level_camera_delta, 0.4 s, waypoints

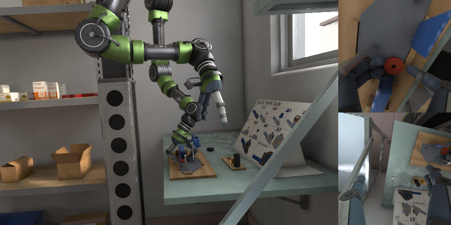R 133 96 695, 0 100 0, -31 0 95, 126, tips 0 -75 146, 12 74 147, -12 74 147. L 42 322 957, -1 100 -1, -97 -1 -26, 42, tips 0 32 129, 12 -27 130, -12 -27 130. Base. Camera 338, -1 10 100, 100 6 0

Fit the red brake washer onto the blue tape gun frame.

R500500500500500500500 L501501501500500500493t500501501i500508500m500508500 B500500500
